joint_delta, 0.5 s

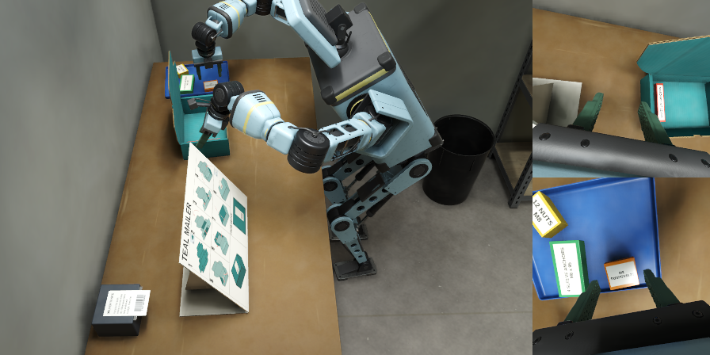R joints 140 42 -106 89 -84 93 -50, 573 -296 73, 1 -17 -99, -100 -6 0, 69. L joints 149 41 -101 98 -90 73 -133, 612 186 184, 48 -12 -87, -21 -98 2, 56. Torso joints 340. Base. Camera 524 1439 1323, -6 -68 -74, -99 13 -4

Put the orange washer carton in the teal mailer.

R451501488511466456516494
